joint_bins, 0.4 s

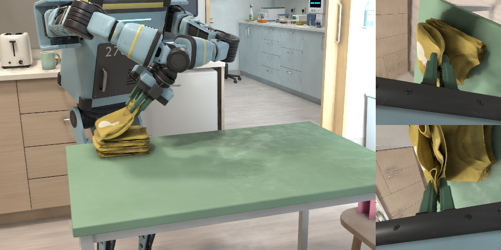R joints 118 14 -121 72 -72 107 -101, 484 -213 138, -43 -51 -74, 30 70 -65, 7. L joints 92 9 -87 100 77 -52 70, 383 -166 137, -6 -65 -75, 29 71 -64, 6. Torso joints 453. Base. Camera 1691 -952 469, -76 59 -26, 62 78 -2

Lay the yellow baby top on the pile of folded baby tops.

122 116 121 114 129 125 124 14 120 134 127 127 128 135 120 14 128 128 128 128
